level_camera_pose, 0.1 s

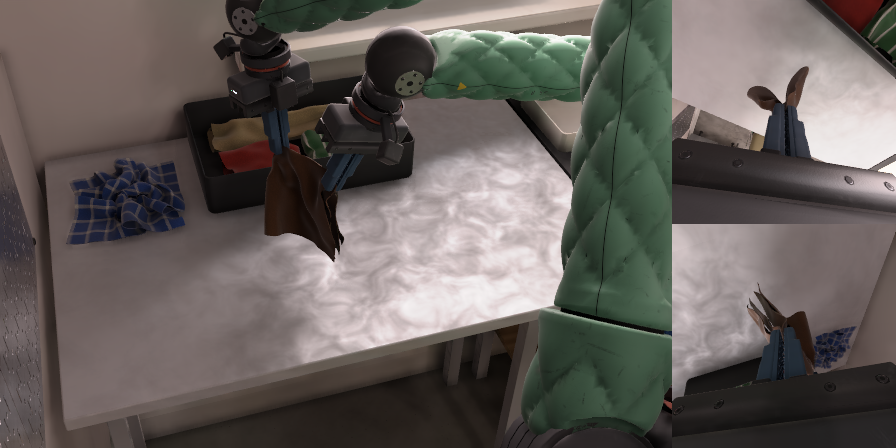R -4 733 932, -40 92 4, -82 -34 -45, 3. L -84 734 1020, 9 99 -8, 81 -3 59, 2. Camera 943, 0 66 75, 100 0 0
R499683483460592504418466455003 L479683505509599492581497559002

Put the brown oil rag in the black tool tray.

R502681490456590503421463451003 L479682509509599492574498567002
